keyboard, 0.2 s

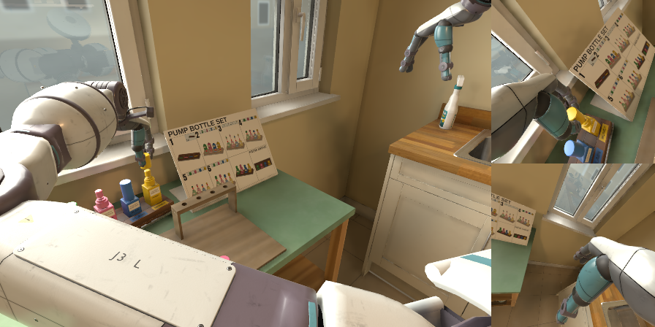R 500 135 814, 0 100 0, -24 0 97, 119, tips 21 -14 152, 30 130 154, 6 130 155. L -327 382 788, -1 100 3, 8 3 -100, 23, tips 22 -34 153, 35 -78 154, 8 -76 154. Base. Camera 1455, -1 46 89, 100 2 0

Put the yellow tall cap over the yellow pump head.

L> a3 f10 w9 x15 index 0 1 0
